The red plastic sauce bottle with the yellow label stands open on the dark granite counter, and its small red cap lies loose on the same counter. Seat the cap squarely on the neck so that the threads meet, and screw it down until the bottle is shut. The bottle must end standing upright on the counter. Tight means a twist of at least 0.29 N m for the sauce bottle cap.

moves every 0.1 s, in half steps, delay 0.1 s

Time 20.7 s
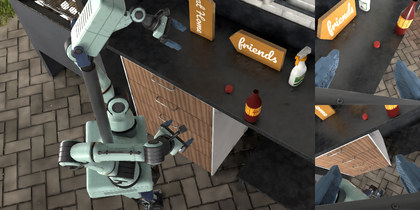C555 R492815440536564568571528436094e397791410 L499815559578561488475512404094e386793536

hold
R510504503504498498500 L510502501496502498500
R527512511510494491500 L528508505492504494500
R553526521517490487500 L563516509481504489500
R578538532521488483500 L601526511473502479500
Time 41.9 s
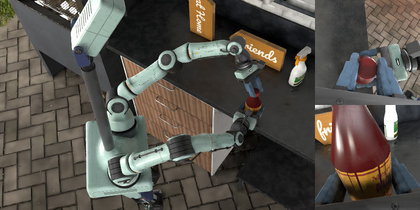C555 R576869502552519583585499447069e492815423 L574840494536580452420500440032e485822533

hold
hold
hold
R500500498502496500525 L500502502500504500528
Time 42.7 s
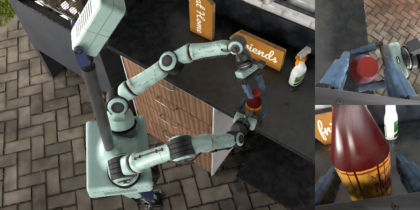C555 R576869501551519584585500448094e492816423 L574840495534580452419499441060e486823532

R491496488 L494490506
R483494475 L491480513
R472490455 L485466521
R463488444 L481456525
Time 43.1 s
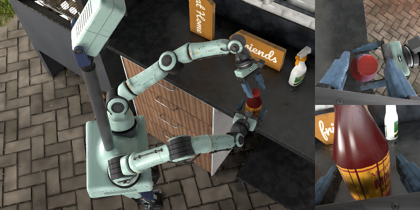C555 R575869500551518584586500448094e491815422 L573839496534581452419500441060e485822532

R458484434 L479450527
R458486434 L479452527
R465488444 L481460525
R474492459 L485470521
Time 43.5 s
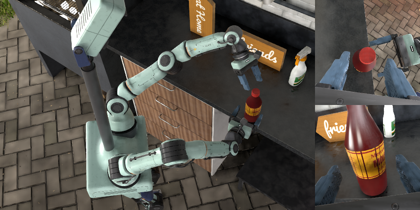C555 R568866489551518584585500448094e484809415 L570830500535580452419500442060e484820530

R485494477 L491482511502500500500
hold
hold
hold
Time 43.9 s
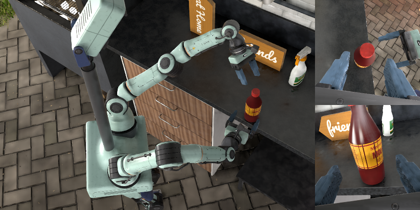C555 R564865483551518584586500448094e481806412 L568826503535581452419500441060e485819526

hold
hold
hold
hold
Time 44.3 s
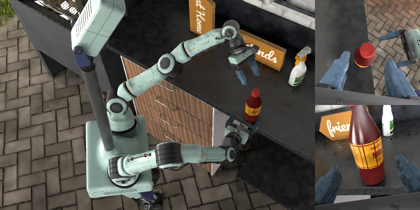C555 R564865483551518584586500448094e481806412 L568826503535581452419500441060e485819526

hold
hold
hold
hold
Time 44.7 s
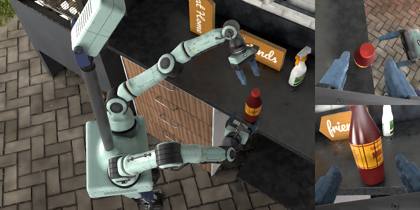C555 R564865483551518584586500448094e481806412 L568826503535581452419500441060e485819526

done
